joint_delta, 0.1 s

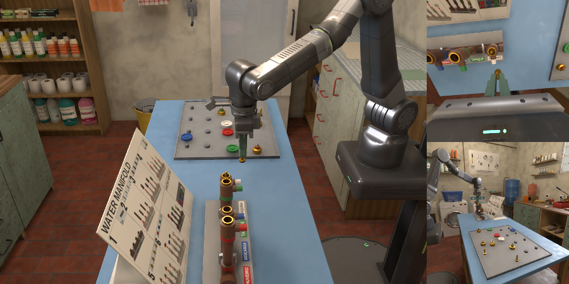R joints -29 34 77 0 69 29, 545 190 217, 0 0 -100, 0 -100 0, 6. Torso joints 496. Base. Camera 602 1077 791, 2 -85 -52, -100 -1 -3

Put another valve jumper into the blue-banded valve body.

R464531420502547536494 B500500500
